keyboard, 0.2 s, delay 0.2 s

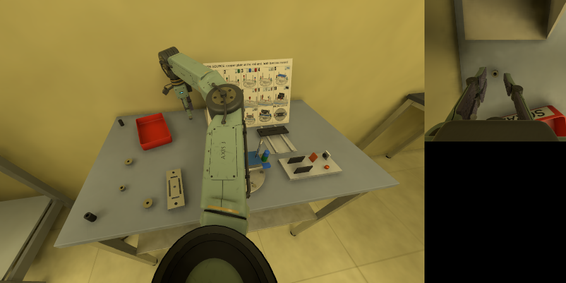R -119 422 641, 19 98 3, 16 0 -99, 35. Base. Head 2 45. Camera 1328, 0 71 70, 100 0 0

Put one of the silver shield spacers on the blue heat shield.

> d1 f7 w1 k1 j3
